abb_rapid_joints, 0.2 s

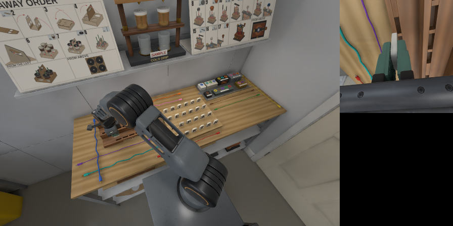R joints -33 51 86 0 43 -58, 500 282 110, 0 0 -100, 100 2 0, 7. Torso joints 543. Base. Camera 10 138 804, 57 -24 -79, -38 -92 0
MoveAbsJ [-32.7,50.6,86.0,-0.2,43.2,-58.1], vmax, fine, tool0;
g_MoveTo 7.3;
Set_torso [543.2];
Set_base [0.0,0.0,0.0];

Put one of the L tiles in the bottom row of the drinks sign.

MoveAbsJ [-33.1,51.1,85.1,0.0,43.5,-57.8], vmax, fine, tool0;
g_MoveTo 0.3;
